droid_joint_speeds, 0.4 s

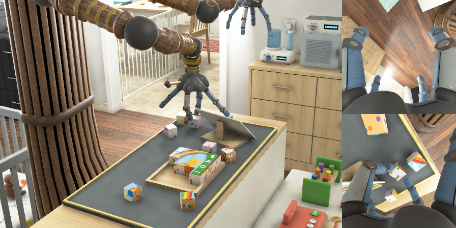R joints 19 77 -113 106 70 -73 5, 529 49 69, 0 0 -100, 3 100 0, 47, tips 0 -34 179, 146 0 157, 0 33 179, -146 0 158. L joints 14 65 60 81 -58 -113 9, 574 756 289, 0 0 -100, 0 -100 0, 195, tips 0 110 179, 110 0 179, 0 -110 179, -110 0 179. Torso joints 467. Base. Camera 1180 -1656 801, -38 85 -37, 92 39 -4

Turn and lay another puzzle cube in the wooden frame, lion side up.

[0.00, -0.05, -0.02, -0.05, -0.02, 0.04, -0.05, 0.85, 0.000, 0.023, 0.000, 0.000, 0.000, 0.000, 0.000, -0.023, 0.000, 0.000, 0.000, 0.000, 0.00, 0.00, 0.00, 0.00, 0.00, 0.00, 0.00, 0.00, 0.000, 0.000, 0.000, 0.000, 0.000, 0.000, 0.000, 0.000, 0.000, 0.000, 0.000, 0.000, 0.000, 0.000, 0.000, 0.000]
